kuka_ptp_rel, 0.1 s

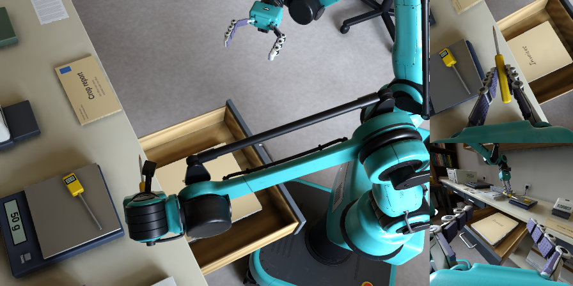R joints 23 29 143 86 108 95, 486 -110 294, 9 99 -7, 99 -10 -11, 116. L joints 31 28 111 32 90 89, 589 354 239, 26 -45 -85, -87 -50 0, 19. Torso joints 57. Camera 379 709 1188, 10 -50 -86, -95 -31 7

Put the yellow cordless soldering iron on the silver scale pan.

L: PTP_REL {A1 -0.13, A2 0.98, A3 -0.54, A4 -0.01, A5 -0.79, A6 1.42}
L: GRIP(0.0)
